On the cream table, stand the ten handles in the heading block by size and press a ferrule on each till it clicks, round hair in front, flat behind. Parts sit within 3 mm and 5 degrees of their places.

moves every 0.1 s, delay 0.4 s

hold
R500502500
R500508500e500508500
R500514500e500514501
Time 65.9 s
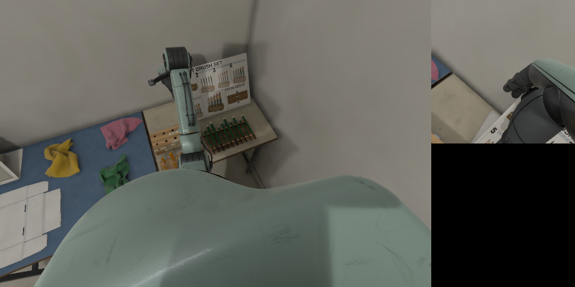C562 R446653397500600499450501587115t519487648i527625649m505626650r484626645e478645304 E470562

R500513500e500514501
hold
R500500500
hold
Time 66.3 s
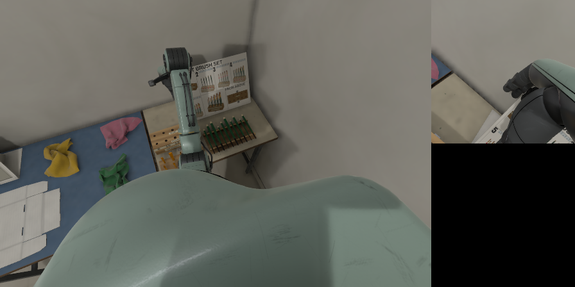C562 R446654397500600499450501587115t519487648i527625649m505626650r484626645e478645304 E470562

hold
R500501500
hold
Ri499500500m500494500r500499500
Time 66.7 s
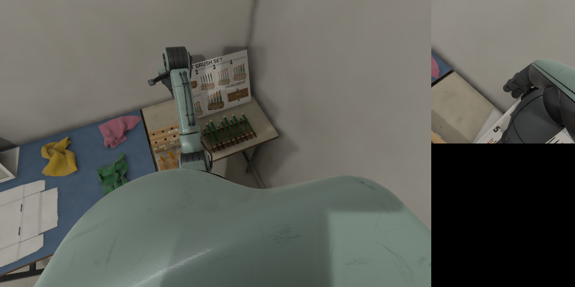C562 R446653397500600499450501587115t519487648i527625649m505626650r484626645e478645304 E470562

Ri496500500m500466495r500479501
Ri494500500m501437471r500444487
Ri494500499m502441450r502428452
Rm503467450r503452441
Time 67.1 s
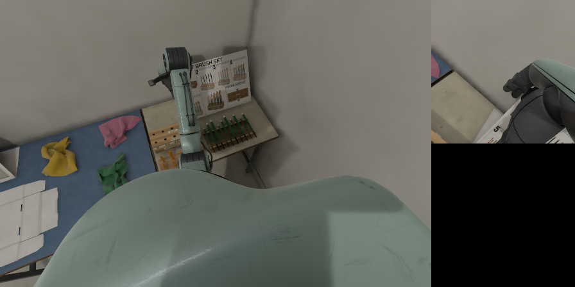C562 R446654397500600499450501587115t519487648i527625649m505624650r484626645e478645304 E470562

Rm502490470r502482456
hold
Rr500499492
R500500499t500501500i499500500m500500499
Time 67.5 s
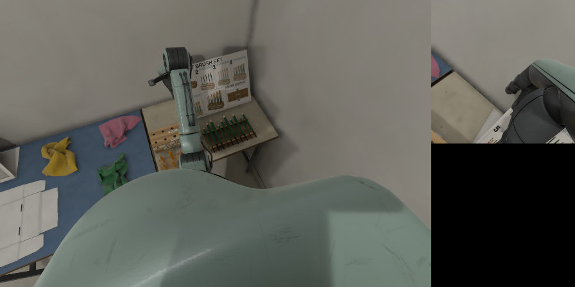C562 R446654397500600499450501587082t519487647i520621650m507555601r486550601e478645304 E470562

R497501493500498500500t500504501i500497500r500501497
R492502485500496500500t500508501i500494500
R486504472499493500500t500510501i500491500
R481506461499489500500t500510500i500491499
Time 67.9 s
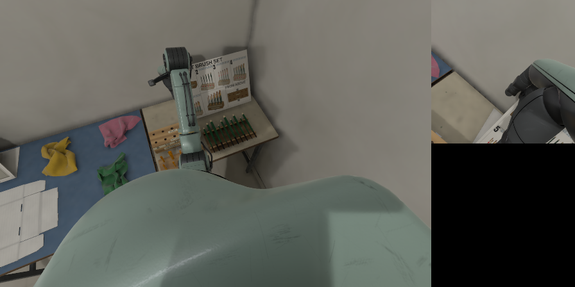C562 R446654397500600499450501587080t520487648i520620650m508552590r486548581e478645304 E470562

R478507455499487501500t500510500i500490500
R478508453499487501500t500510500i500490500
R477508453499487501500t500511500i500490500
R477508453498486500500t500511500i500489500
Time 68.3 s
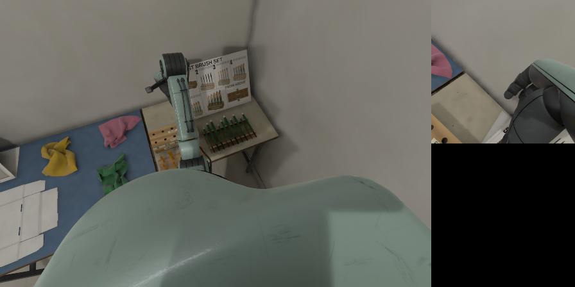C562 R440655386500600499441501581063t520499649i520609650m508553590r486549580e477649297 E470562

R477508453498486500500t500510500i500489500
R477508453498487501500t500510500i500489500
R477508453498487501500t500510500i500490500
R477508453498486501500t500510500i501490500
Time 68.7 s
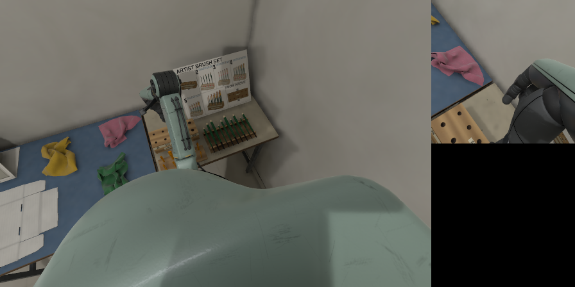C562 R431659365500600499426501567043t520512649i520596650m508553590r486549580e476656285 E470562

R477507453498486501500t500510500i501489500
R477507453498487501500t500510500i501494500
R477508453498487501500t500511500i500494500
R477508453499486501500t500503499i500495499
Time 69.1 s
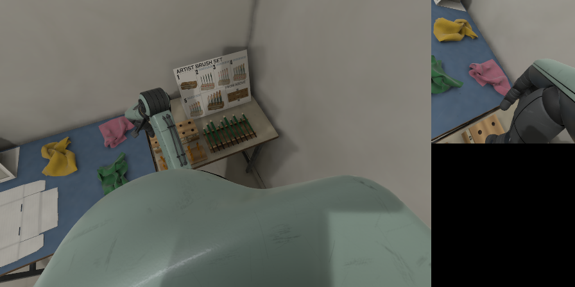C562 R420662344499600497414501551024t520524649i520583650m508552590r486549580e476660274 E470562

R477508453499486501500t501513496i503482495m500500497r500500497
R477508453498487501500t500501500i500499500m499500500r501500500
R477507453498487501500t499501501i499505501m500500501r500500501
R477507453498486501500t500498501i499504501r500500501
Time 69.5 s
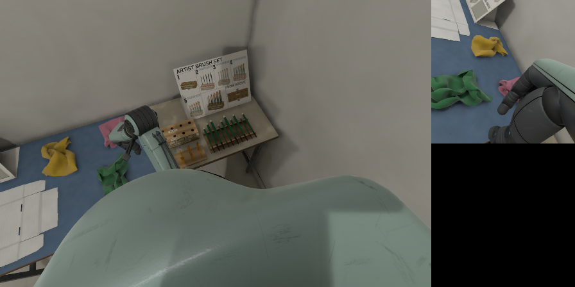C562 R410666324499600496405501532008t520536649i521574650m508553590r486549580e477662264 E470562

R477508454498487501500t501513496i502487496m500500497r500500497
R478507457499488501500t500500501i500502501m500499500r500499500
R483505466499490501500t499497501i499507502m500500501r500500501
R489504477499493501500r500500502
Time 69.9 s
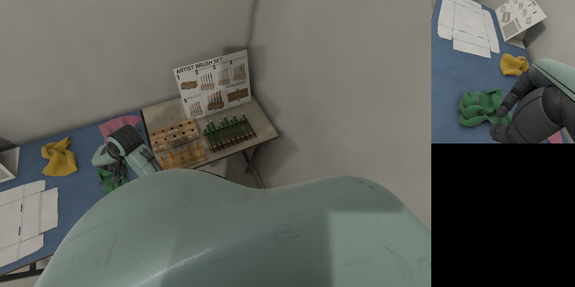C562 R400669303500600494401501513004t520539648i521571649m508553590r487549580e478664257 E470562

R495502489
hold
hold
hold
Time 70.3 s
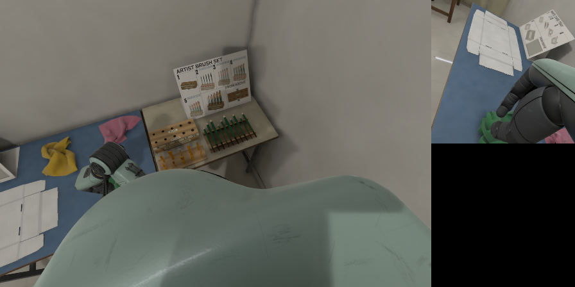C562 R393671288501600494400501498004t519540648i521572650m508552590r487548579e478664253 E470562

R499500500 B499500496
B498500490
B497500482
B496500473
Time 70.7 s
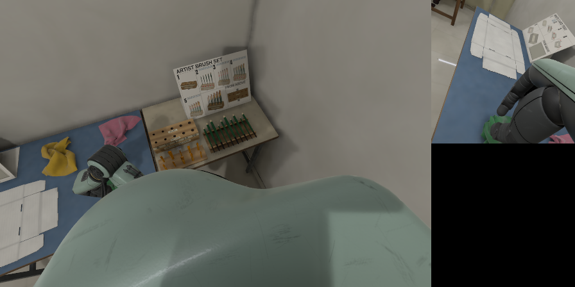C562 R393672287500600493400500497005t519539648i521573650m508553590r487548580e478664253 E470562

R501500501 B494500465
B493500459
B492500454
B491500448
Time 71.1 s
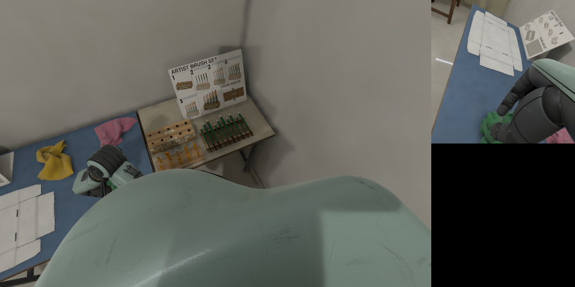C562 R392672287500600493400500497005t519539648i521573650m508553590r487548580e478664253 E470562

B489501443
B489501439
R501500500 B489501437
B489501436
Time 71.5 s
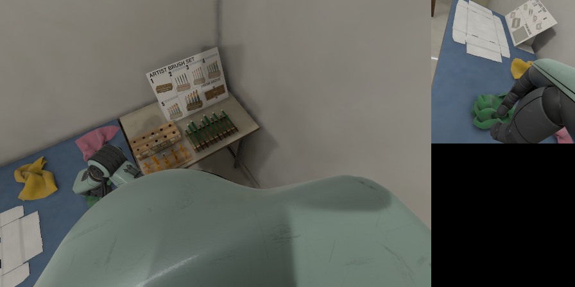C562 R393672287500600493400500497005t519539648i521573650m508553590r487548580e478664253 E470562

B488501434
B488501434
B488501435
B489501438
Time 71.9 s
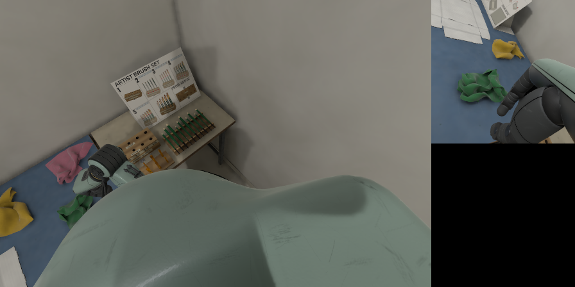C562 R393672287500600493400500497005t519539648i521573650m508553590r487548580e478664253 E470562

B489501440
B490501444
B491501449
B492500454
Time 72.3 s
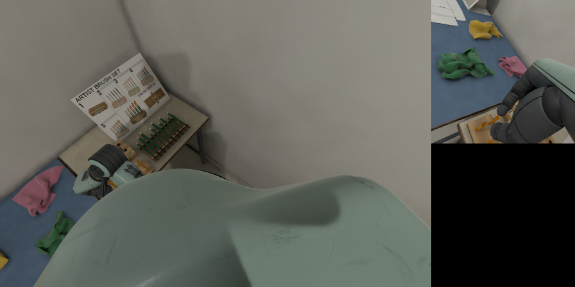C562 R393672287500600493400500497005t519539648i521573650m508553590r487548580e478664253 E470562

B493500460
B494500466
B495500474
R499500499 B497500482
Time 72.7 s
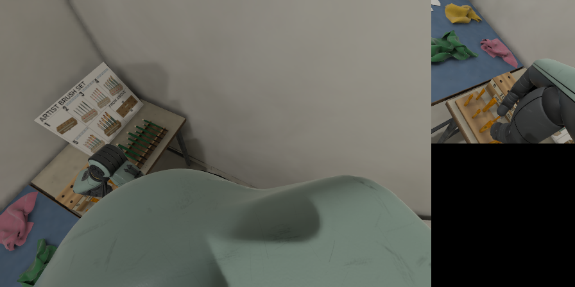C562 R393672287500600493400500497005t519539648i521573650m508553590r487548580e478664253 E470562

B499500489
B502500495
B511500496
B524500493
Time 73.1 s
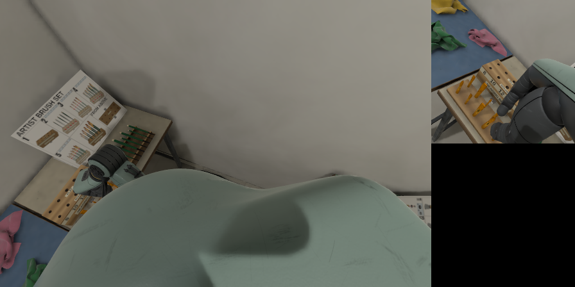C562 R393672287500600493400500497005t519539648i521573650m508553590r487548580e478664253 E470562

B536500488
B545500485
B550499483
B549499482
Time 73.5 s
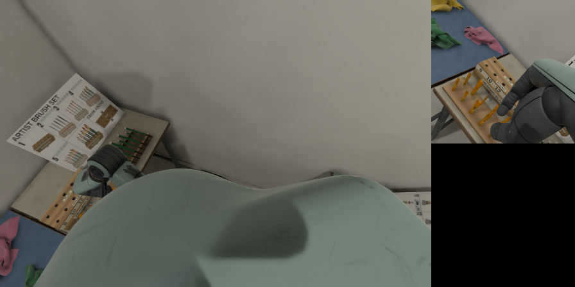C562 R392671288500600494400500497005t519539648i521573650m508553590r487548580e478664255 E470562

R501499499 B543499485
B535500490
B523500494
R501499498500500500500
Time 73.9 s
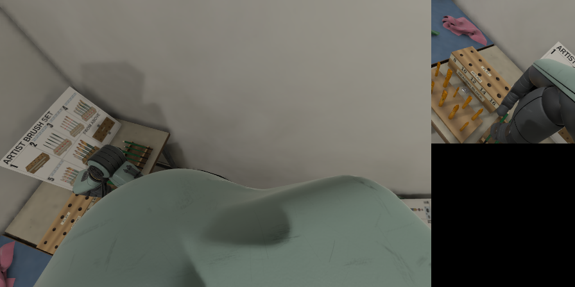C562 R393672287500600493400500497005t519539648i521573650m508553590r487548580e479664252 E470562

hold
hold
hold
hold
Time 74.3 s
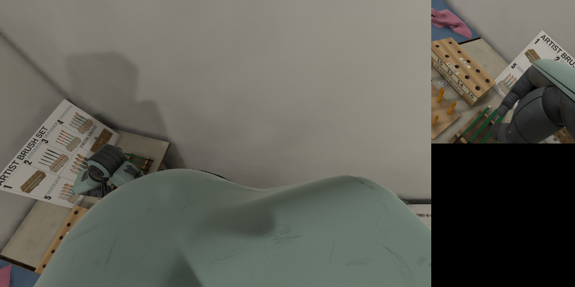C562 R393672286500600493400500497005t519539648i521573650m508553590r487548580e479664252 E470562

hold
hold
hold
hold
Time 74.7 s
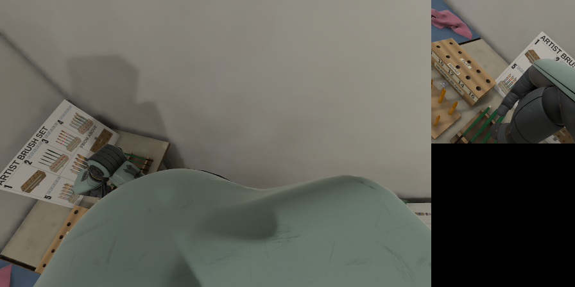C562 R393672287500600493400500497005t519539648i521573650m508553590r487548580e478664253 E470562

hold
E503500
E518498
E544495
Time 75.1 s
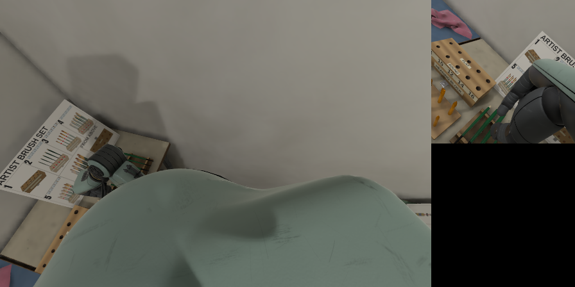C562 R393671287500600493400500497005t519539648i521573650m508553590r487548580e478664253 E470562

E577491
E608488
E631486
E644484
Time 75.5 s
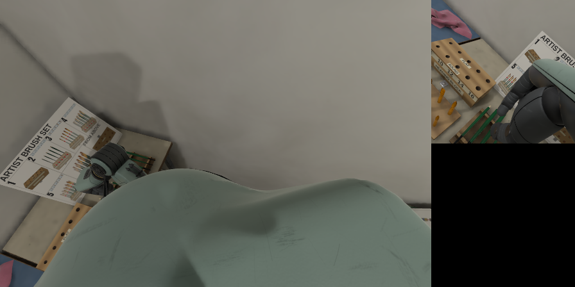C561 R397672294500600493400500504005t519539648i521573650m508553590r487548580e480664254 E474562

E646484
E637485
E616487
E586491
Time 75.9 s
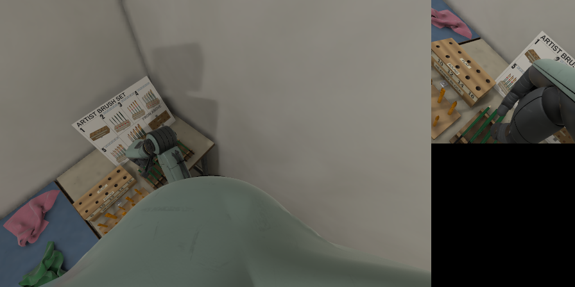C558 R440673334496600494416500554005t519539648i521573650m508553590r487548580e492665258 E504558

E551495
hold
hold
hold
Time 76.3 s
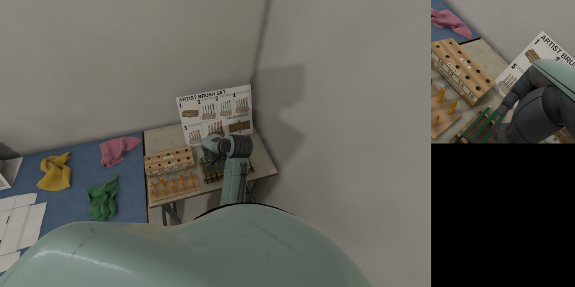C555 R500674348494600497455500589005t519539648i521573650m508553590r487548580e506666256 E535555

hold
hold
hold
R505504503499504500500
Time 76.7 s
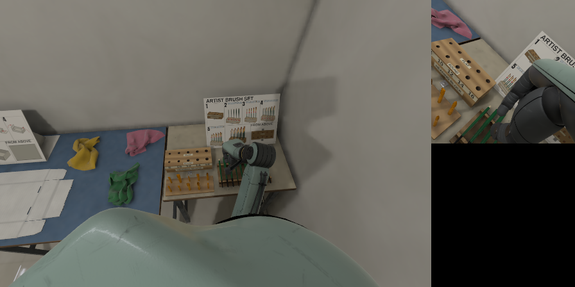C554 R510674347494600497463500593005t519539648i521573650m508553590r487548580e508666255 E540554

R511508506497509500500
R515511508495513500500
R518513510494515499500
R520514511494517499500
R520514511494517499500
R520514510494517499500
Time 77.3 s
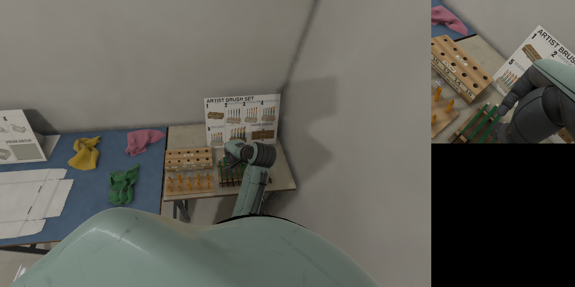C554 R513676348493600495471503596005t519539648i521573650m508553590r487548580e509666256 E540554

R520515510494517499500
R520515511494517499500
R520514511495517498500
R520514511495517498500
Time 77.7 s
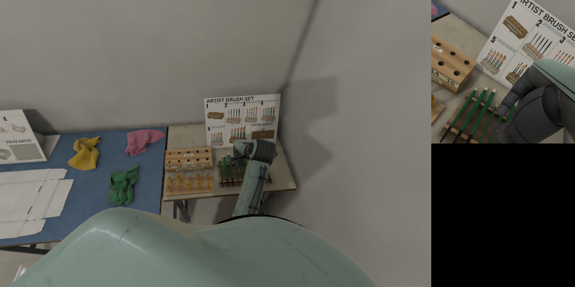C554 R522682353491599487496513599005t519539648i521573650m508553590r487548580e510665260 E540554

R519514511494517499500
R520515510494517499500
R520515510494517499500
R520514510494517499500
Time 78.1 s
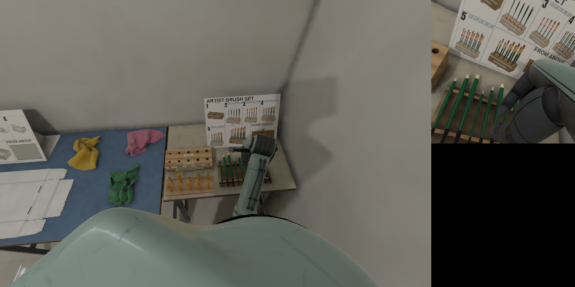C554 R531689357488597480522522595005t519539648i521573650m508553590r487548580e512664265 E540554

R520514511494517498500
R520514510494517498500
R520515510494517499500
R521515510494517499500
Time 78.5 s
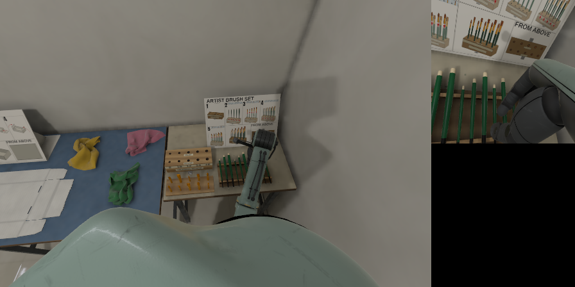C554 R539696361482595474546531583005t519539648i521573650m508553590r487548580e514662273 E540554

R521514510495516499500
R521514510495516499500
R520514510494517498500
R520514511494517498500
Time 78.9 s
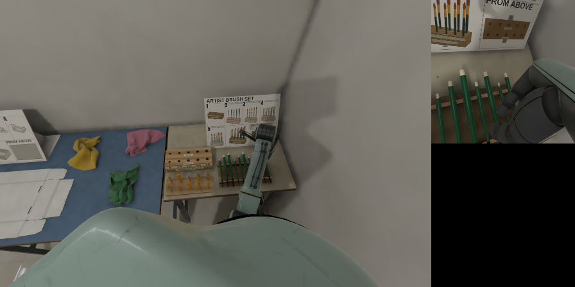C554 R548702366476592470566538564005t519539648i521573650m508553590r487548580e518658282 E540554

R520514511494517499500
R519514509495516499500
R519513508495515498500
R516511508496513499500
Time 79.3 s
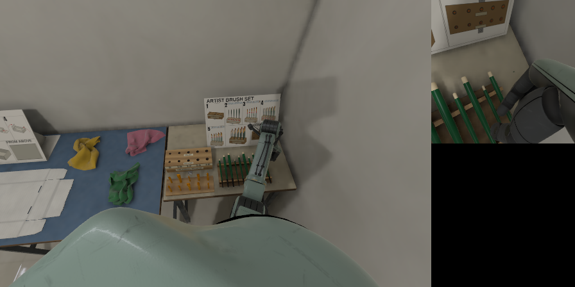C554 R557708370469590469581542541005t519539648i521573650m508553590r487548580e523651293 E540554

R513508507497511499500
R508506504498507499500
hold
R501500500
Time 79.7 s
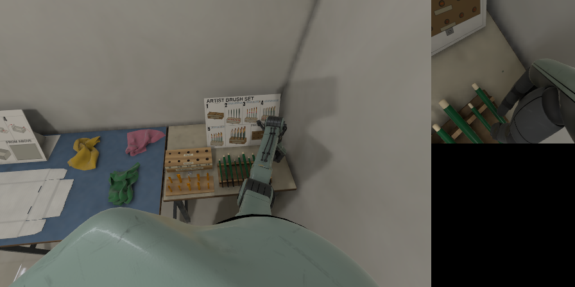C554 R565714374462587469588544517005t519539648i521573650m508553590r487548580e530641304 E540554

hold
hold
R499503499
R498507498
